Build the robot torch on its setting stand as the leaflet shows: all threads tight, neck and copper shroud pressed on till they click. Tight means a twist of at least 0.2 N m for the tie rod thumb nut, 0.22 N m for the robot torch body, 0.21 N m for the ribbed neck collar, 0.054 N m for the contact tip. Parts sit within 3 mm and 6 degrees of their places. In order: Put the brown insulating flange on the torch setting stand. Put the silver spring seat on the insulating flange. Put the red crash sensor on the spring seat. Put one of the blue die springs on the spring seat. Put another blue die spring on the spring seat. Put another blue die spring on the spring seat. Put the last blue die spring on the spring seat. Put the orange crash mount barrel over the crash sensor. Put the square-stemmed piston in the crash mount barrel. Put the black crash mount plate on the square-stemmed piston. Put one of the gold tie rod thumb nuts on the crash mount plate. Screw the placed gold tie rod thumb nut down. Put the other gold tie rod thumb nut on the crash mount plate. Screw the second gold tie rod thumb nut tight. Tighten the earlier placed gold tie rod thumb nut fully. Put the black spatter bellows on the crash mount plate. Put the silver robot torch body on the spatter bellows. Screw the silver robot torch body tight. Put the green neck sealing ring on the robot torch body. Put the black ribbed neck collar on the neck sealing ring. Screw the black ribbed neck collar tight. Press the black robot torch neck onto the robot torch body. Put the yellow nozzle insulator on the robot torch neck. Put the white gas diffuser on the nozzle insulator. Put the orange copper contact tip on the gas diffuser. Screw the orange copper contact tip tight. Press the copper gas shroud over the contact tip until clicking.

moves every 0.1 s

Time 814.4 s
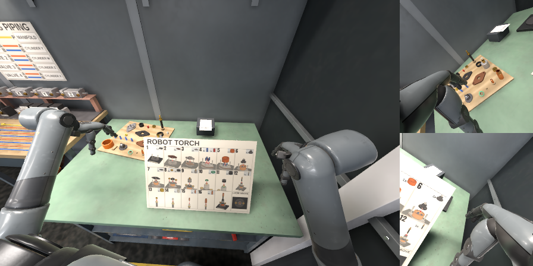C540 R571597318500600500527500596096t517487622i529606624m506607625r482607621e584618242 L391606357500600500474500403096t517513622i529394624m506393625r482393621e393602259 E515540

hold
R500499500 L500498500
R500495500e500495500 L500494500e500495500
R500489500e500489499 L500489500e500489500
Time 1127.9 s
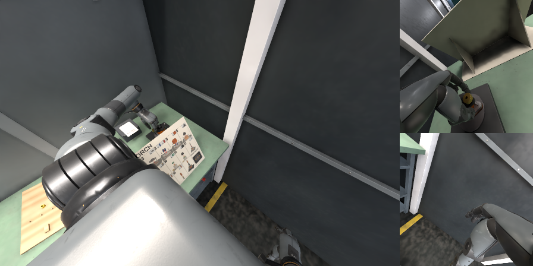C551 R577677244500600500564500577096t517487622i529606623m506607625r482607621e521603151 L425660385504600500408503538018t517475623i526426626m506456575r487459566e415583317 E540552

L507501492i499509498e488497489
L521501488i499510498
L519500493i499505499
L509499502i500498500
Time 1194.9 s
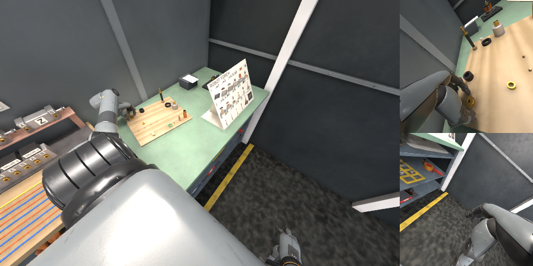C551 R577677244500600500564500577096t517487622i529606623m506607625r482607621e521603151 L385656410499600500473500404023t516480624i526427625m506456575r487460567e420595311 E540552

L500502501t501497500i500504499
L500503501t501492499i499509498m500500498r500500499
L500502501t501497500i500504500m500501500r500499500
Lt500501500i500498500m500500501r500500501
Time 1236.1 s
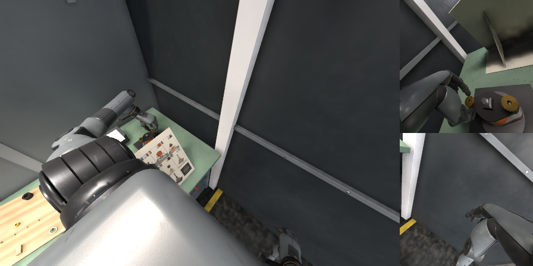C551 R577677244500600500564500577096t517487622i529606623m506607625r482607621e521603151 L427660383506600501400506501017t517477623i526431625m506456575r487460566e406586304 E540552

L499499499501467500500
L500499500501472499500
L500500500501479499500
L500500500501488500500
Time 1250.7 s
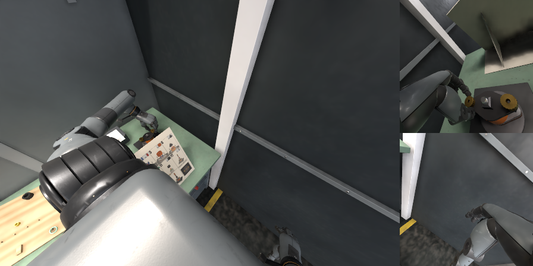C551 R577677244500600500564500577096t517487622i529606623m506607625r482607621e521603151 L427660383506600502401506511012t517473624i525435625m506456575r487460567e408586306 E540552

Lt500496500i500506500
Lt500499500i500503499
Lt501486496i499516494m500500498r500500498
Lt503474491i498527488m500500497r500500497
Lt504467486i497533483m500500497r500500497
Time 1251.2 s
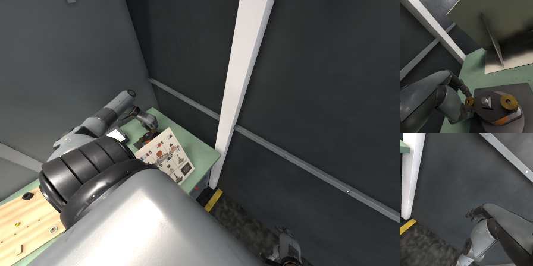C551 R577677244500600500564500577096t517487622i529606623m506607625r482607621e521603151 L427660383506600501401506511008t516471623i525438625m506456573r487460565e408586306 E540552

Lm500500497r500500497
Lt507468487i497533483m500500497r500500497
Lm500500497r500500497
Lt510469487m500500497r500500497
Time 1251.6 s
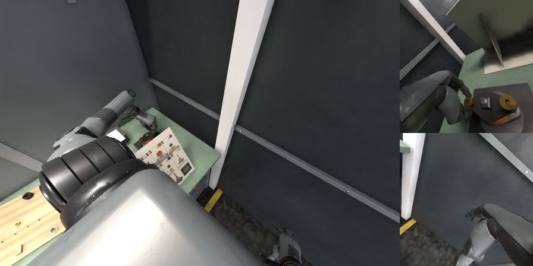C551 R577677244500600500564500577096t517487622i529606623m506607625r482607621e521603151 L427660383506600501401506511006t512469623i525439625m506456569r487460561e408586306 E540552

hold
L500499502500502500500m500500497r500499497
L500500502500508500500
L500500501500515500500t511468486m500500497
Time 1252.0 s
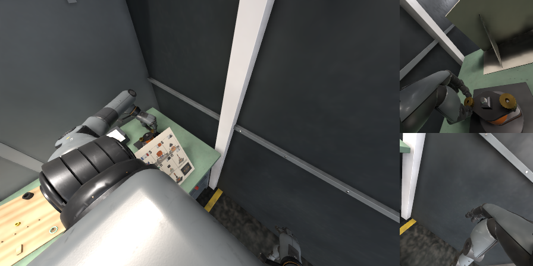C551 R577677244500600500564500577096t517487622i529606623m506607625r482607621e521603151 L427660383507600501402506516006t513469623i525439625m506456566r487459558e409586308 E540552

L501499501500518500500m500499498r500499499
L501500501500519500500
L501500501500519500500
L501500501500519501500
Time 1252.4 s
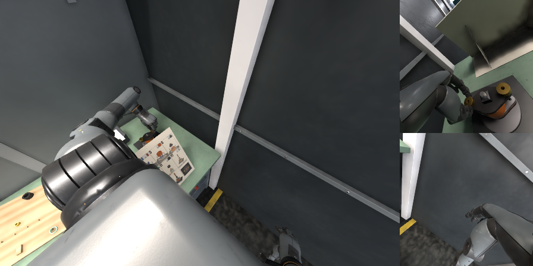C551 R577677244500600500564500577096t517487622i529606623m506607625r482607621e521603151 L427660383507600499410507543006t514470623i525439625m506455564r487458557e416585316 E540552

L501500501500519501500
L501500500500518500500
L501500500500518500500
L501500500500519500500
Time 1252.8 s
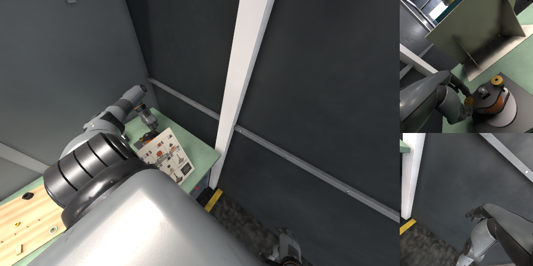C551 R577677244500600500564500577096t517487622i529606623m506607625r482607621e521603151 L427660383506600498425506566006t514470623i525438625m506455564r487458557e422584322 E540552

L501499500500519500500
L501499500500519500500
L501500500500519501500t511468486r500499500
L501500500500519501500
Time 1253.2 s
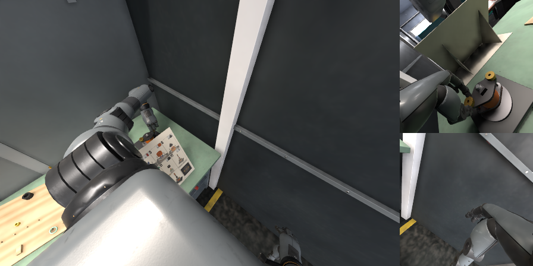C551 R577677244500600500564500577096t517487622i529606623m506607625r482607621e521603151 L427660382505600496446506584007t514470623i525438625m506455564r486458557e428583327 E540552

L501499500500518500500
L501500500499516500500
L501500500500510500500
hold
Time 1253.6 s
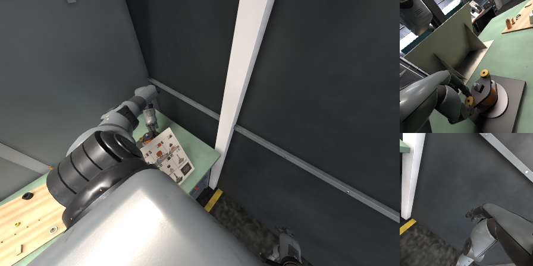C551 R577677244500600500564500577096t517487622i529606623m506607625r482607621e521603151 L427660382504600495466506594007t517470623i525438625m506455564r486457557e431583329 E540552

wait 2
Lt506476491i498524489
Lt501493499i499508498
Lt500501500i500499500
Lt500501500i500499500
Lt501501500i500498500
Lt501502500i500498500
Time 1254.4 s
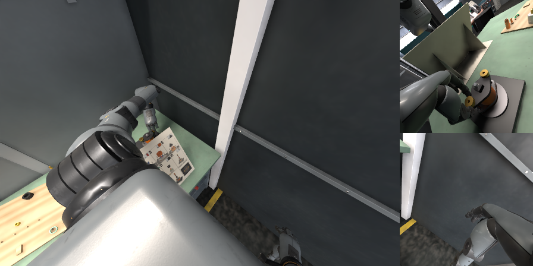C551 R577677244500600500564500577096t517487622i529606623m506607625r482607621e521603151 L427660382504600495466506594011t516473623i525435625m506455564r486457557e431583328 E540552

Lt501506500i501495500m500501502r500501502
Lt500505500m500501506r500502505
Lt500502500m500501507r500503507
Lm500500507r500502506
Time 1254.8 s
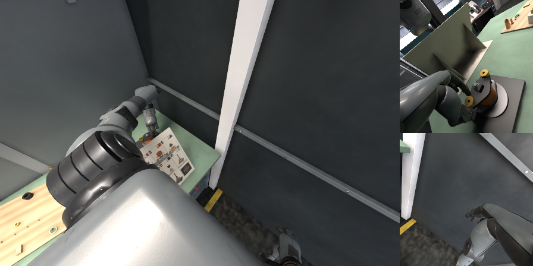C551 R577677244500600500564500577096t517487622i529606623m506607625r482607621e521603151 L427660382504600495466506594018t517477623i526431625m506456569r487459561e431583328 E540552

Lm500500505r500500505
Lr500500503
Lm500500502
hold
hold
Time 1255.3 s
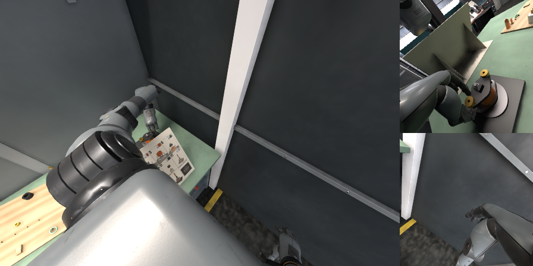C551 R577677244500600500564500577096t517487622i529606623m506607625r482607621e521603151 L427660382504600495466506594017t517477623i526430625m506456575r487460566e431583328 E540552

L499500500500489500500
L499500500500478500500
L499500500500470500500
L499500501500465500500e475499484
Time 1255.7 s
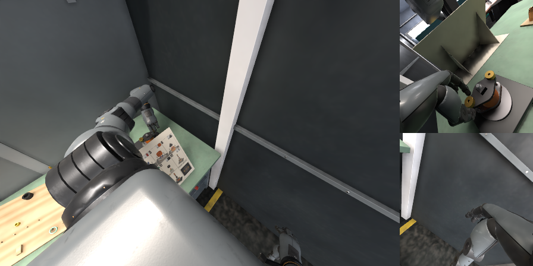C551 R577677244500600500564500577096t517487622i529606623m506607625r482607621e521603151 L427661382505600496441506581017t517477623i526430625m506456575r487460566e427584326 E540552

L499499501500463500500
L499499500500463500500
L499499500501465499500
L499499500501469499500
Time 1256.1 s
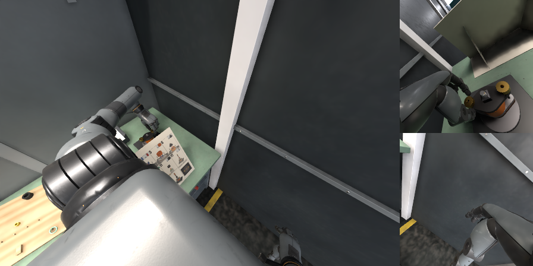C551 R577677244500600500564500577096t517487622i529606623m506607625r482607621e521603151 L427660383506600499408506538017t517477623i526430625m506456575r487460566e414584315 E540552

L499499500501475499500
L499500500501482499500
L500500500500491499500
hold
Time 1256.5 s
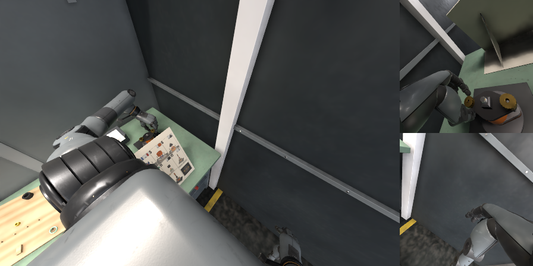C551 R577677244500600500564500577096t517487622i529606623m506607625r482607621e521603151 L427660383507600501401506511017t517477623i526430625m506456575r487460566e408585307 E540552

L501500500500500500500
L500500500
Lt500498500i500505499
Lt500495500i499507499
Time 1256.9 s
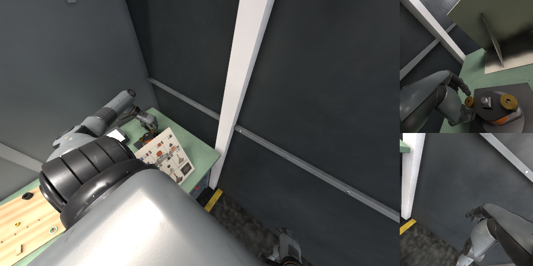C551 R577677244500600500564500577096t517487622i529606623m506607625r482607621e521603151 L426660383507600501401506511016t517477623i525431625m506456575r487460566e408585307 E540552

hold
Lt500496500i500504500
Lt500499500i500499500
Lt501489497i499511496m500500499r500500499
Lt502476492i498523490m500500497r500500497
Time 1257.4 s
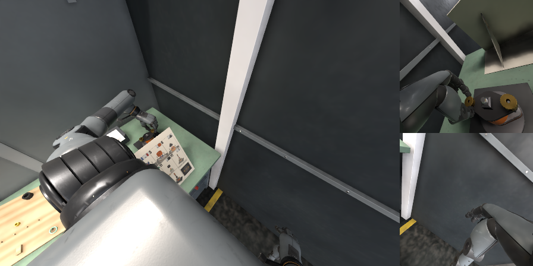C551 R577677244500600500564500577096t517487622i529606623m506607625r482607621e521603151 L426660383507600501401506511008t517471623i525437624m506456574r487460566e408585307 E540552

Lt504468486i498531484
Lt505469487m500500497r500500497
Li498530485m500500497r500500497
Lm500500497r500500497
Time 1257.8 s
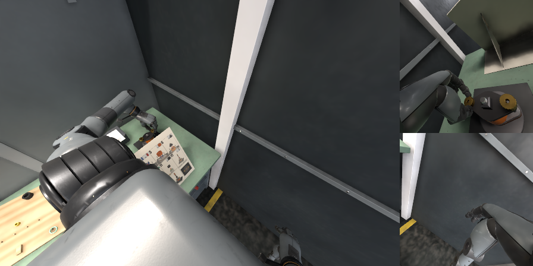C551 R577677244500600500564500577096t517487622i529606623m506607625r482607621e521603151 L426660383507600501401506511006t514469622i525438624m506456570r487460562e408585307 E540552

Lm500500497r500500497
Lm500500497r500500497
L501500501500501500500
L501500501500508500500i498531485m500500497r500499498
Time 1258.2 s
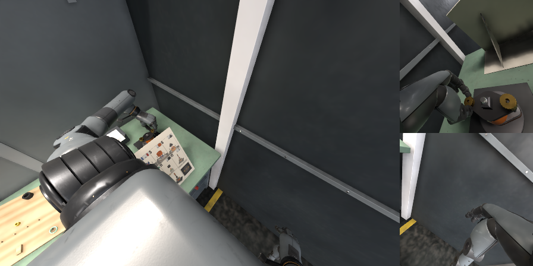C551 R577677244500600500564500577096t517487622i529606623m506607625r482607621e521603151 L427660383507600501401506513006t514469622i525438624m506456567r487460558e408585307 E540552

L501500500500515500500
L501500500500518500500
L501500501500519501500t508470487m500499498r500499499
L501500500500519501500
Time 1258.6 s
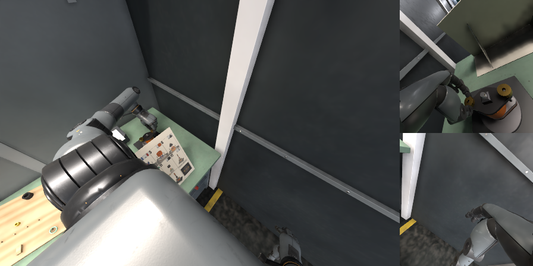C551 R577677244500600500564500577096t517487622i529606623m506607625r482607621e521603151 L427660383506600499408506539006t514469622i525438624m506456564r487458557e413585314 E540552

L501500500500519500500
L501500500500519500500
L501500500500518500500
L501500500500518501500
